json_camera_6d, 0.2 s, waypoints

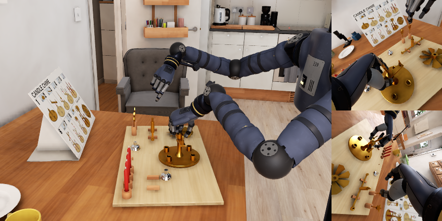R -30 -56 1318, -44 85 29, -10 27 -96, 19, tips 15 23 124, 16 70 125, 7 43 75, -10 40 66, -21 39 59. L 52 83 1154, -2 80 60, 98 14 -15, 17, tips 14 -25 124, 15 -69 125, 6 -44 73, -10 -41 65, -21 -40 59. Base. Camera 592, 1 -94 -35
{"right": {"position": [-0.030, -0.056, 1.318], "rotation": [0.893, 0.449, 0.033, -0.102, 0.272, -0.957], "gripper": 0.019, "thumb": [0.015, 0.023, 0.124], "index": [0.016, 0.070, 0.125], "middle": [0.007, 0.043, 0.075], "ring": [-0.010, 0.040, 0.066], "little": [-0.021, 0.039, 0.059]}, "left": {"position": [0.052, 0.083, 1.154], "rotation": [0.199, -0.584, 0.787, 0.980, 0.137, -0.146], "gripper": 0.017, "thumb": [0.014, -0.025, 0.124], "index": [0.015, -0.069, 0.125], "middle": [0.006, -0.044, 0.073], "ring": [-0.010, -0.041, 0.065], "little": [-0.021, -0.040, 0.059]}, "base": [0.000, 0.000, 0.000]}

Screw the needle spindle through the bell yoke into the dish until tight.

{"right": {"position": [-0.030, -0.056, 1.319], "rotation": [0.893, 0.449, 0.033, -0.102, 0.272, -0.957], "gripper": 0.019, "thumb": [0.015, 0.023, 0.124], "index": [0.015, 0.071, 0.125], "middle": [0.006, 0.043, 0.075], "ring": [-0.010, 0.040, 0.065], "little": [-0.021, 0.039, 0.059]}, "left": {"position": [0.052, 0.083, 1.155], "rotation": [-0.242, -0.584, 0.775, 0.959, -0.022, 0.283], "gripper": 0.015, "thumb": [0.015, -0.027, 0.124], "index": [0.015, -0.067, 0.125], "middle": [0.006, -0.044, 0.073], "ring": [-0.010, -0.040, 0.065], "little": [-0.021, -0.039, 0.060]}, "base": [0.000, 0.000, 0.000]}
